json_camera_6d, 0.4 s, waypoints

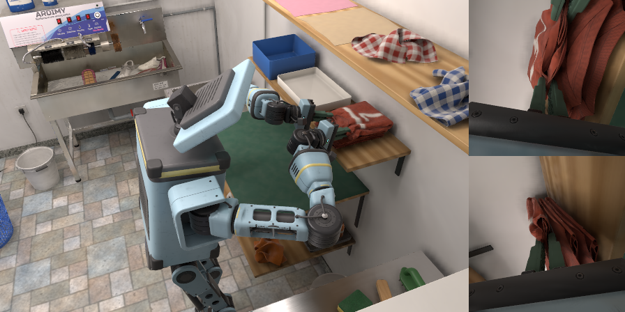R 392 -85 1357, 86 -20 48, -14 80 58, 8. L 353 -146 1435, 98 5 17, -14 80 58, 6. Base. Camera 2092, -5 -77 -64
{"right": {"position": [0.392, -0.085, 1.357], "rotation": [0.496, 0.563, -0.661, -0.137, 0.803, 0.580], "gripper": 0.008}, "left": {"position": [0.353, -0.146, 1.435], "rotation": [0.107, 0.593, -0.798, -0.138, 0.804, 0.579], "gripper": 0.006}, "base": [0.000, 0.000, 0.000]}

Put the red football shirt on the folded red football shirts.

{"right": {"position": [0.390, -0.088, 1.361], "rotation": [0.496, 0.558, -0.665, -0.139, 0.808, 0.573], "gripper": 0.032}, "left": {"position": [0.351, -0.150, 1.438], "rotation": [0.107, 0.593, -0.798, -0.139, 0.804, 0.579], "gripper": 0.021}, "base": [0.000, 0.000, 0.000]}
